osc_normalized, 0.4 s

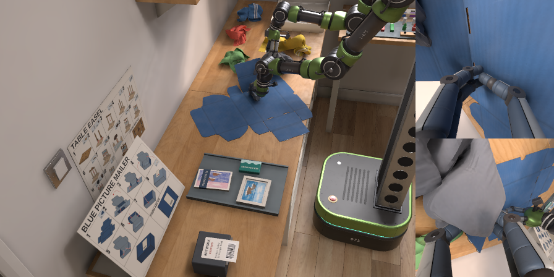R 577 -176 108, 0 51 -86, -53 73 43, 6, tips 0 -27 144, 12 -4 144, -12 -5 145. L 619 10 12, 47 -46 -75, -38 66 -64, 0, tips 0 -2 141, 12 -11 148, -12 -5 147. Base. Camera 186 1494 1221, 31 -65 -70, -93 -35 -10

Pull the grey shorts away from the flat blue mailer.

[-0.020, -0.006, -0.005, 0.000, 0.000, 0.000, 0.99, 0.000, 0.000, 0.000, 0.000, 0.000, 0.000, 0.000, 0.000, 0.000, 0.000, 0.000, 0.000, 0.000, 0.000, 0.000, 1.00, 0.000, 0.000, 0.000, 0.000, 0.000, 0.000, 0.000, 0.000, 0.000, 0.000, 0.000, 0.000]
